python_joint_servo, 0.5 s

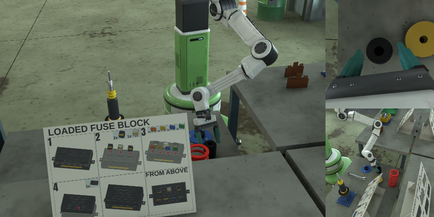R joints -10 77 135 110 149 73 -130, 753 -243 71, 49 3 -87, 5 -100 -1, 79. Torso joints 374. Base. Camera 1956 -813 1079, -82 24 -53, 30 95 -4
arm.servo_j([-0.179, 1.345, 2.352, 1.925, 2.606, 1.271, -2.277])
arm.gripper.move(0.079)
torso.move(0.374)
base.move(0.000, 0.000, 0.000)

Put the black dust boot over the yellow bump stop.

arm.servo_j([-0.175, 1.320, 2.362, 1.893, 2.625, 1.257, -2.277])
arm.gripper.move(0.054)
